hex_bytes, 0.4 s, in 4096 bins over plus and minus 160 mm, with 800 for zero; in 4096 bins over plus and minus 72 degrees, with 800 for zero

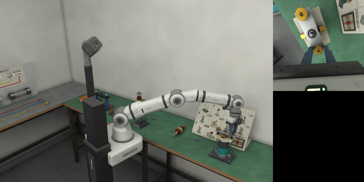R 613 884 1380, 0 100 0, 84 0 55, 34. Base. Camera 1899, -1 38 92, 100 3 0

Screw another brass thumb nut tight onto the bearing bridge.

800800800800801302B1C800800800
